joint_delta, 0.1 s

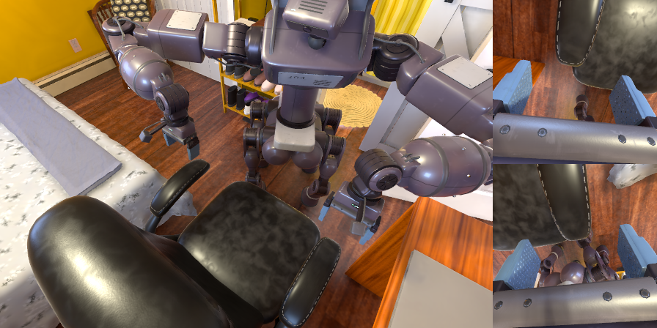R joints -6 95 42 139 -98 80 -99, 522 -375 820, 8 -4 -100, -48 -88 -1, 94. L joints 110 66 -64 117 -109 80 -130, 716 109 820, 25 -13 -96, -45 -89 0, 94. Torso joints 46. Camera 1018 -78 1377, -63 -12 -77, -16 99 -1

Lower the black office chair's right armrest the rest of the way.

done
